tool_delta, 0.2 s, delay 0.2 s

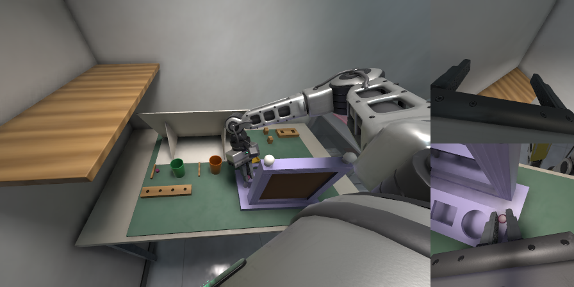R 123 470 285, 27 86 -42, -85 0 -53, 15. L -364 -228 284, -64 45 62, 70 0 72, 110. Base. Head -29 46. Camera 576, 0 72 70, 100 0 0

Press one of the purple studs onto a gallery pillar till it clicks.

R503500496500500500485 L500499499 B500500500
